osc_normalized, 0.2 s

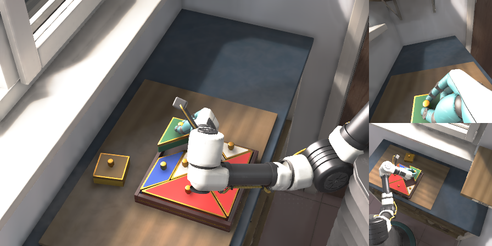R 469 -389 112, 43 -59 -68, -81 -59 -1, 4, tips 16 32 124, 16 57 126, 7 45 63, -10 43 56, -22 42 51. Base. Camera 678 507 1084, -16 -67 -72, -97 23 0

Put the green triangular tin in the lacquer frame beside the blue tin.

[-0.003, 0.005, -0.014, 0.006, -0.001, -0.027, 1.00, 0.000, 0.000, 0.000, 0.000, 0.000, 0.000, 0.000, 0.000, 0.000, 0.000, 0.000, 0.000, 0.000, 0.000, 0.000, 0.000, 0.000, 0.000]
